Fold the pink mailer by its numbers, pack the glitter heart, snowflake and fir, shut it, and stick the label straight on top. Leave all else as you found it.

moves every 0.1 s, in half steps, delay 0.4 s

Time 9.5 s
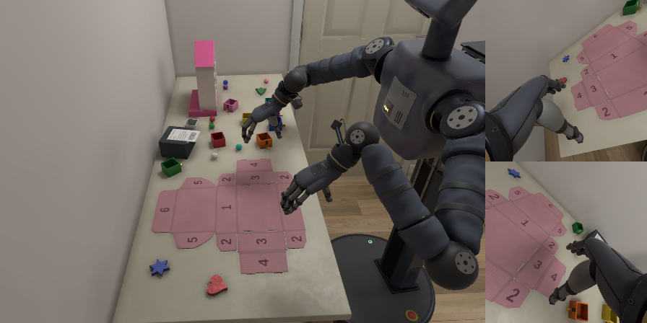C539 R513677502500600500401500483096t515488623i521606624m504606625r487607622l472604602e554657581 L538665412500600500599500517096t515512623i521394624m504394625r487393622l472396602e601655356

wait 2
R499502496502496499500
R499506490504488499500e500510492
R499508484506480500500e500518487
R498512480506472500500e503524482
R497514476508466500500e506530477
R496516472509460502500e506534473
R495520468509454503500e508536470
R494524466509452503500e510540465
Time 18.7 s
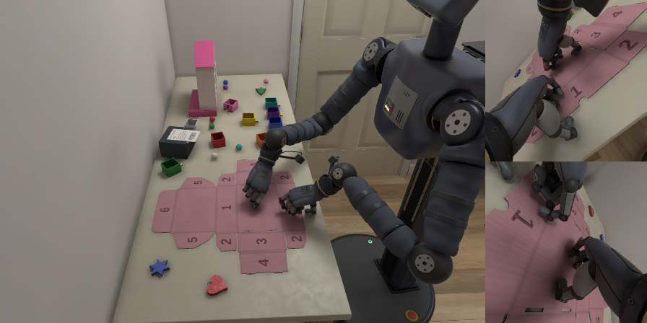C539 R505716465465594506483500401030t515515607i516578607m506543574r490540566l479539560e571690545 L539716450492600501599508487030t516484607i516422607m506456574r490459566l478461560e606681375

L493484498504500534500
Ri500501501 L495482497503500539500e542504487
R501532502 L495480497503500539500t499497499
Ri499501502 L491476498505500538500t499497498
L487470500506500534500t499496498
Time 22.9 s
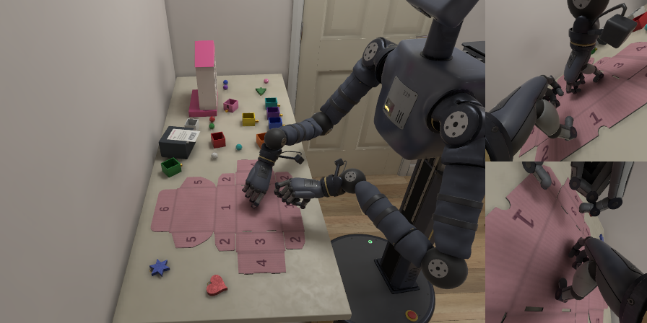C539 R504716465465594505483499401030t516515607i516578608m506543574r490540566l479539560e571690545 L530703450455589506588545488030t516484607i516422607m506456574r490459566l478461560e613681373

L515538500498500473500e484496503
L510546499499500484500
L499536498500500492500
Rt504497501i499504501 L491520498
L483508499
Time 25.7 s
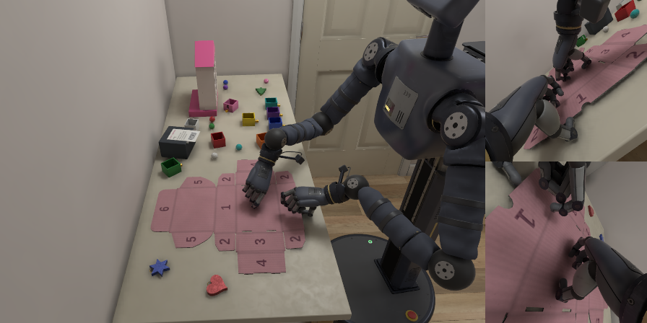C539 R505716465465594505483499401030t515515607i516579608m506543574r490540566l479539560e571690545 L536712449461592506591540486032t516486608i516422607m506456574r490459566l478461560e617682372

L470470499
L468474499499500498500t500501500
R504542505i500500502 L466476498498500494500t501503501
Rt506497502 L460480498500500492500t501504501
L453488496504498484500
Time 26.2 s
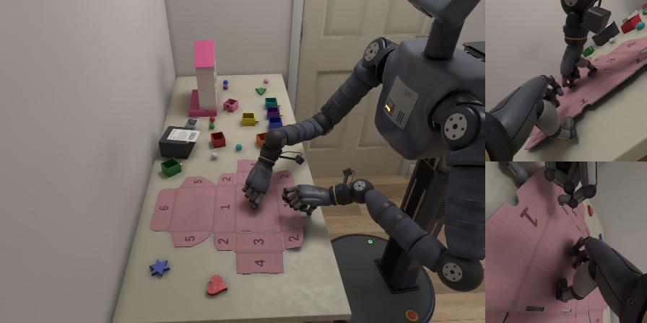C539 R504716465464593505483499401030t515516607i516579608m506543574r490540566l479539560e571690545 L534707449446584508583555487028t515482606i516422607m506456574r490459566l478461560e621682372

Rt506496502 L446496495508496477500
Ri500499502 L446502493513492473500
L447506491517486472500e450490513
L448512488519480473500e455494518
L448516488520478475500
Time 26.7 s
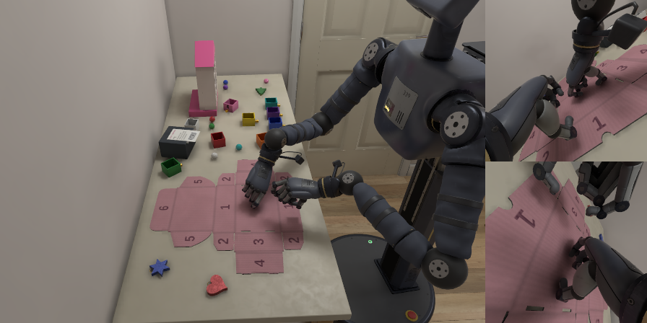C539 R504716465465593505483499401030t515516607i516580607m506543574r490540566l479539560e571690545 L526702449451587508586550488030t516484607i516422607m506456574r490459566l478461560e611681373

L453524489520476477500
Ri500499501 L460526491518478482500
L489508497503494495500
R504542505 L518486505488514510500
R504538505 L535480506481522520500
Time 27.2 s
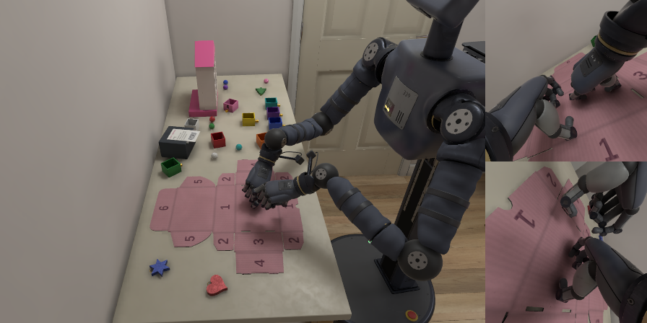C539 R504716465465593505483499401030t515515607i516579608m506543574r490540566l479539560e571690545 L513703447472594517596528506030t516484607i516422607m506456574r490459566l478461560e599679377

R504534505 L540488507480522523500
L540494509482520524500
L542496508483520526500
L550502508485514527500e553504482
L554506507489506526500e559508488
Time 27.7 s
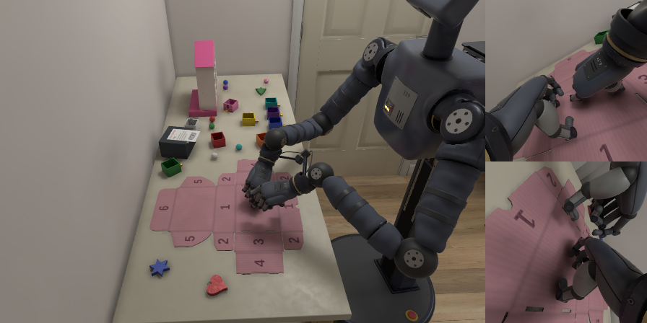C539 R504716465465593505483499401031t515515607i516579608m506543574r490540566l479539560e571690545 L514703447471594516596528506030t516484607i516422607m506456574r490459566l478461560e599680377

L535506504494502516500e541508496
L511504501
Rt506497502
hold
Rt506498502 L496504501499500496500
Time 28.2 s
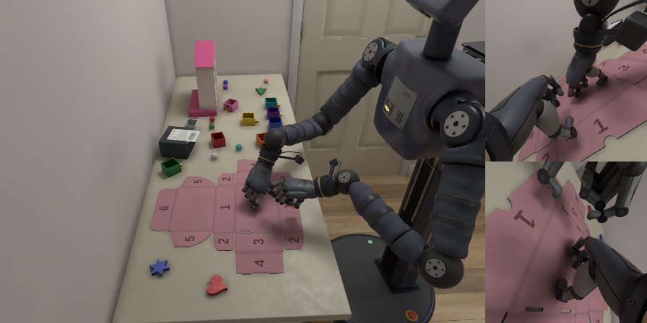C539 R504716465465594505483499401031t515515607i516579608m506543574r490540566l479539560e571690545 L526702449450586508586550488030t516484607i516422607m506456574r490459566l478461560e612681372

R504538505 L504512513497500484500
R504544505 L513522528497498470500
L517526537497498463500
Ri501499500 L517528537495500462500
R504544505 L515530535494500460500
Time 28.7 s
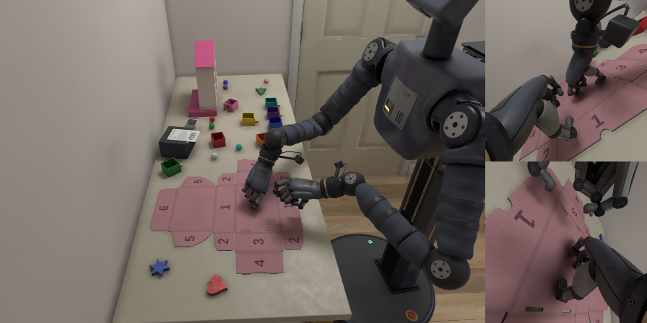C539 R504716465465594505483499401031t515515607i516579608m506543574r490540566l479539560e571690545 L528702449449586507585552487030t516484607i516422607m506456574r490459566l478461560e614681372

L514532533495498462500
Rt506497502i501498501 L510540533498498473500e472512538
L505546530499500484500
L494536516500500492500
Rt506496502i501497501 L487520506
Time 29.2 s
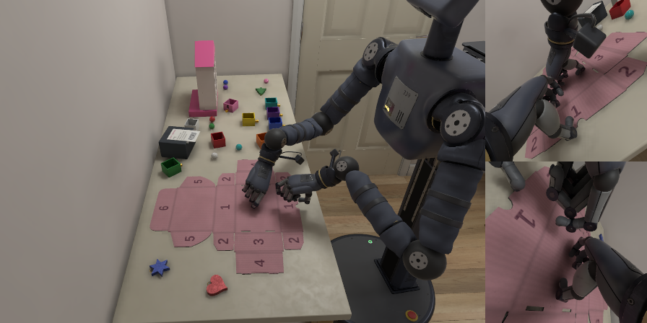C539 R504716465465593505483499401030t515516607i516579607m506543574r490540566l479539560e571690545 L535709458477597503596523487030t516484607i516422607m506456574r490459566l478461560e604685382

R507544504 L479508500
R510544505 L476506497
R510544505 L476502497500500508500
L482498497501500516500
L486494496503498524500
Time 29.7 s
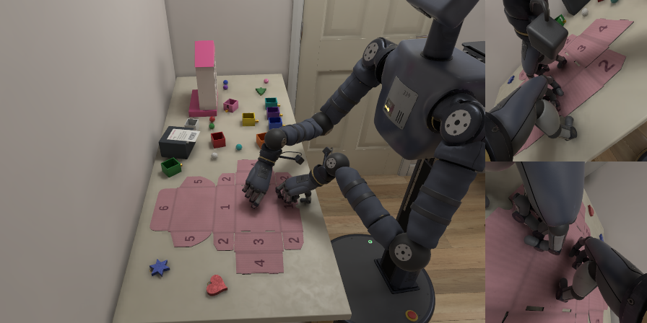C539 R504716465465593506483499401030t515516607i516579607m506543574r490540566l479539560e571690545 L537717464491600501599509487030t516484607i516422607m506456574r490459566l478461560e600687388

Ri500499502 L486490496505496530500t500497499
Rt509497503 L488488495504494532500t499496499
L488486495502492533500t499495498
L486484496502492533500t499494498e527506498
L486482496502492533500t498493497e523506499
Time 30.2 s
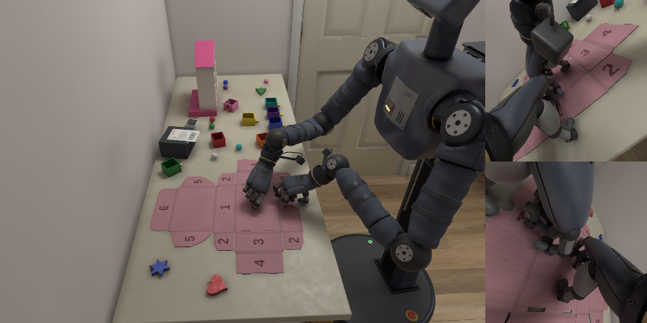C539 R505716465464593505483499401030t512516607i516578607m506543574r490540566l479539560e572691545 L534716464482598502598518487033t516488608i516422607m506456574r490459566l478461560e602688388

L484482494502490529500t498492497
Rt510496503i500500502 L480482496501492523500t498492496
L478486496500494515500t498491496
hold
Rt511496503
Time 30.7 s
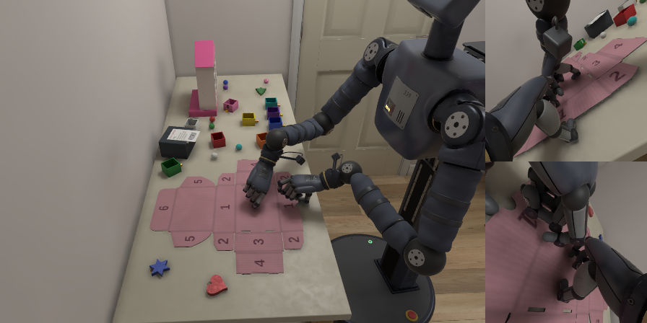C539 R505716465464593505483499401030t512516607i516578607m506543574r490540566l479539560e572691545 L534712463456590503590544494034t517488609i516422607m506456574r490459566l478461560e610690387

Lt500494497
L477502494
Lt500496498
Ri500501502
Rt512496503 Lt500498499
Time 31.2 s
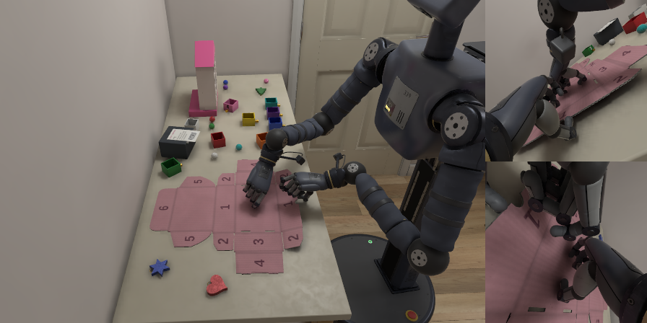C539 R505716465464593505483498401030t512516607i516578607m506543574r490540566l479539560e572691545 L534709463448585501585552498029t515484607i516422607m506456574r490459566l478461560e613691388

L475498495
L471490494500494506500
L469484493500490508500t500498499
L467482493500490508500
Rt513496503 L465484494500492506500t501498499
L465486494500492506500
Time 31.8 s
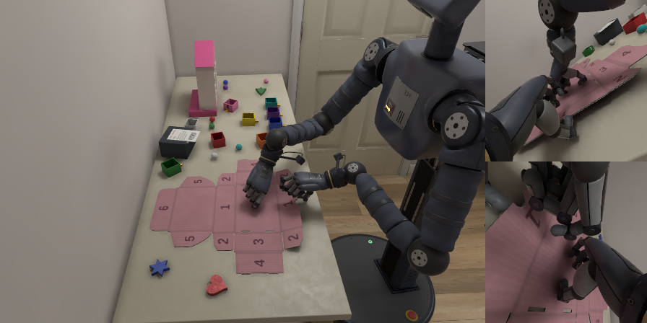C539 R505716465464593505483498401030t512516607i516578607m506543574r490540566l479539560e572691545 L534708463448585501585552498029t515483606i516422607m506456574r490459566l478461560e613691388

L465488494498492507500t501499500
L467490493498492507500t501500500
Rt513496503 L477500494t501501500
Ri500502502 L501518498501502498500t501501500
R506540505 L521532500501510489500t500501500e513494479
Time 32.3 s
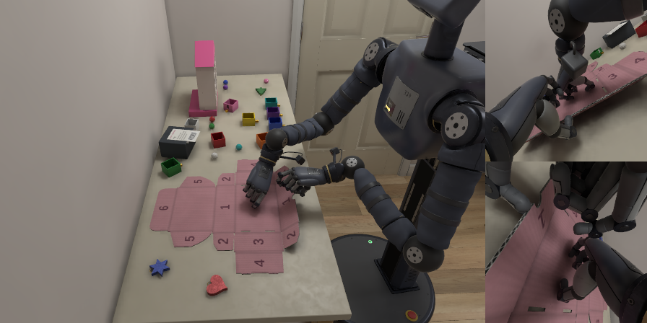C539 R505716465464593505483498401030t512516607i516578607m506543574r490540566l479539560e572691545 L531702463444583498583556504028t515482606i516422607m506456574r490459566l478461560e611692392

R502536506t513496503 L529536500501512483500t500502500e513490473
R500532506t513496503 L525534492500514479500
R500532506 L521530479499518477500
L515526466500520479500t499501500
Rt512496503 L508522456501520481500
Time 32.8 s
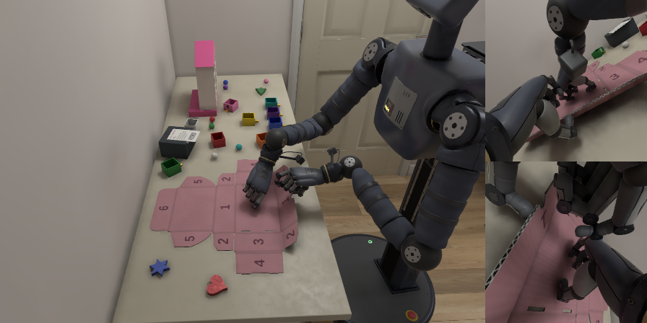C539 R505716465464593505484499401030t513516607i516578607m506543574r490540566l479539560e572691545 L531704463445584498584555503029t516483607i516422607m506456574r490459566l478461560e611693391

Rt511496503 L498516451500514485500
L489512451500508492500
L488508462499504496500
Rt510496503
L496504495
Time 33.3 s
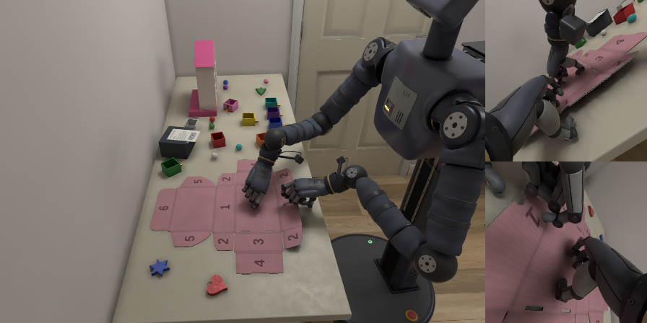C539 R504716465465594505484500401030t515516607i516578608m506543574r490540566l479539560e571690545 L537712456462592504592538489030t516485607i516422607m506456574r490459566l478461560e613686379

Ri499503502
Rt509495503
R506536505 L490502503
R506540505 L477502507e481500506
R508542506e521512500 L470496511501500504500e477502507
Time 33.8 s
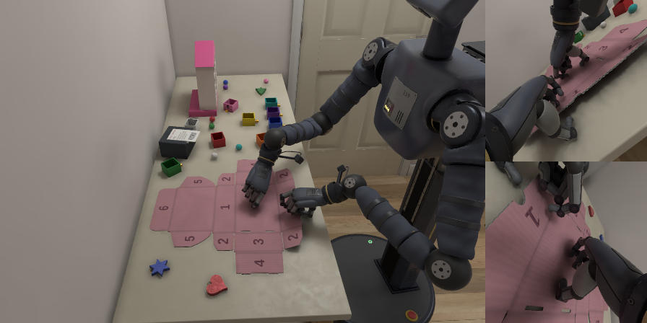C539 R504716465465594505484499401030t515516607i516578608m506543574r490540566l479539560e571690545 L536713449466594505593535485030t516485607i516422607m506456574r490459566l478461560e614680371

Rt508495503 L472486511503500510500
L478476509503502516500
L481468506502500520500
L478466503504500520500
L469466501504500513500
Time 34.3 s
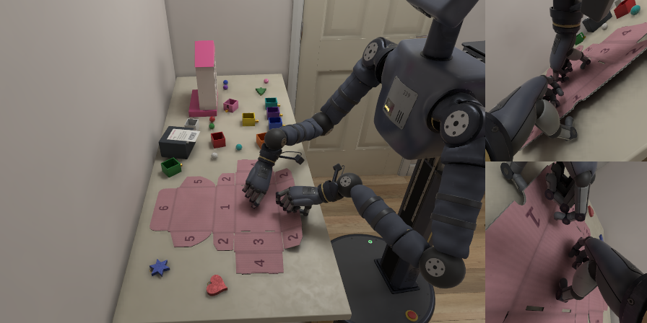C539 R504716465465593505484499401030t514516607i516578608m506543574r490540566l479539560e572690545 L532713451464593506592537485030t516485607i516422607m506456574r490459566l478461560e611681372

L460470498502498501500t501499500
Rt508495503 L449480497508496485500
L444490494513494475500t500498499
L447498491515488473500
L450506488515482473500t500497499e455490516
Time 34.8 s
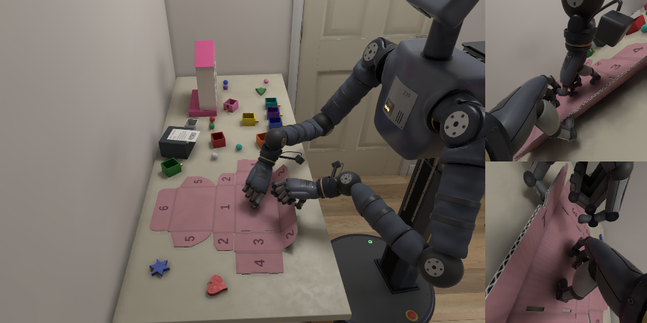C539 R504716465465593505483499401030t514516607i516578608m506543574r490540566l479539560e572691545 L526704452451587509585550486032t516486607i516422607m506456574r490459566l478461560e611682374

L449514484517478474500e460494518
L449520482518478478500
L450530480519476480500
L464524484t498496499
Ri499503501 L493504498494502502500t497495498
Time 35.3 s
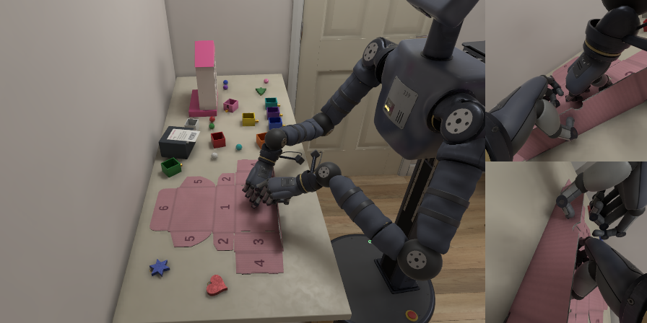C539 R504716465465593505483499401030t514516607i516578608m506543574r490540566l479539560e572691545 L515703450469594515595531501031t517486608i516422607m506456574r490459566l478461560e600679377

R507540504t507495503 L524484510484518515500
R506536505 L541482513481524520500t499500500
R504534505 L544490514482522522500t500502501
R504532505t507495503 L541494513483520526500t501503501
L543504512485516526500e542504481
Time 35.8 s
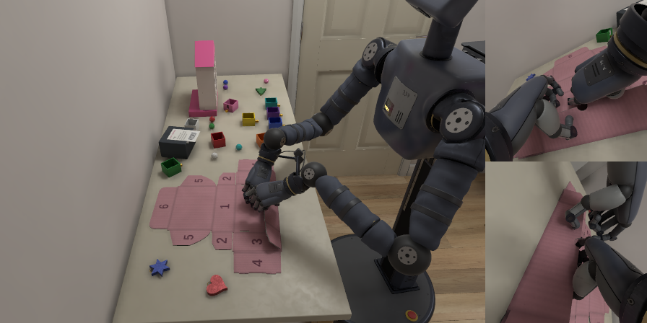C539 R504716465466594505483499401030t515515607i516579608m506543574r490540566l479539560e572690544 L510704449475595519597524511028t516482606i516422607m506456574r490459566l478461560e595679380

L550514508487510525500
L543518504492504521500
L521512502497502511500
Rt506495503
hold
